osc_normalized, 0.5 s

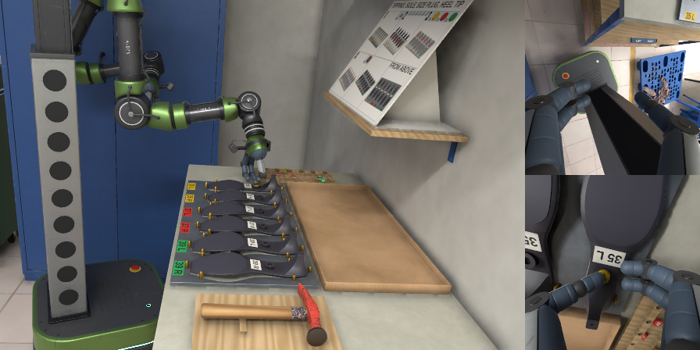R 415 -393 827, 1 -1 -100, 0 100 -1, 19, tips 0 -18 128, 12 18 131, -12 18 130. L 196 27 932, -3 -42 -91, -43 -81 39, 58, tips 0 39 146, 12 -37 147, -12 -37 147. Base. Camera -157 -1576 1321, 43 84 -33, 90 -42 9

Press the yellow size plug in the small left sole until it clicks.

[0.133, 0.082, 0.269, -0.003, -0.005, 0.140, 0.66, 0.000, -0.006, 0.006, 0.000, 0.000, 0.000, 0.000, 0.000, 0.000, 0.005, -0.001, -0.001, 0.000, 0.000, 0.000, 0.08, 0.000, 0.000, 0.000, 0.000, 0.000, 0.000, 0.000, 0.000, 0.000, 0.000, 0.000, 0.000]
